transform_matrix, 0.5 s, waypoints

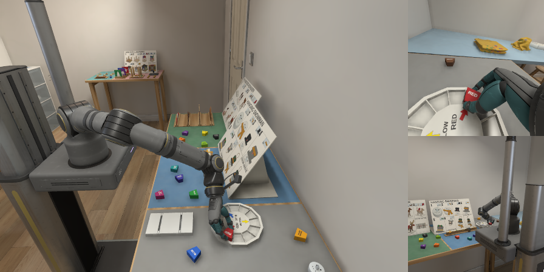R 551 -241 806, 46 -30 -84, -53 -85 1, 17, tips 13 16 105, 13 54 105, 6 38 53. Base. Camera 484 -692 1386, 0 88 -47, 100 -2 -2
matrix: 0.712 -0.531 0.459 0.551 -0.438 -0.847 -0.301 -0.241 0.549 0.014 -0.836 0.806; gripper: 0.017; thumb: 0.013 0.016 0.105; index: 0.013 0.054 0.105; middle: 0.006 0.038 0.053
base: 0.000 0.000 0.000

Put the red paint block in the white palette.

matrix: 0.713 -0.531 0.458 0.551 -0.438 -0.847 -0.301 -0.241 0.548 0.014 -0.837 0.805; gripper: 0.020; thumb: 0.013 0.015 0.105; index: 0.013 0.055 0.106
